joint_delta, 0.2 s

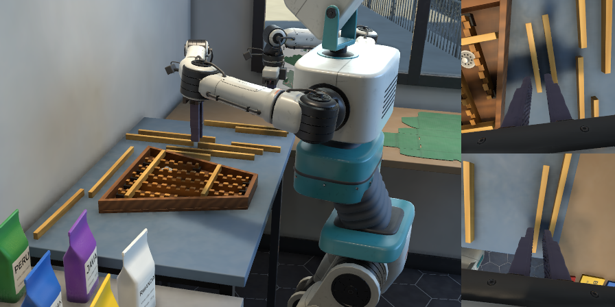R joints 88 81 -82 120 -87 95 28, 364 -369 924, 0 1 -100, 20 -98 0, 16. L joints 95 -6 -93 61 -83 90 -104, 491 -80 924, 0 0 -100, 17 -99 0, 22. Torso joints 330. Base. Camera -289 1522 1617, 36 -85 -39, -92 -39 2

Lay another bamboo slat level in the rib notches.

R500498500498500502500500 L500503500503500499500500 B500500502
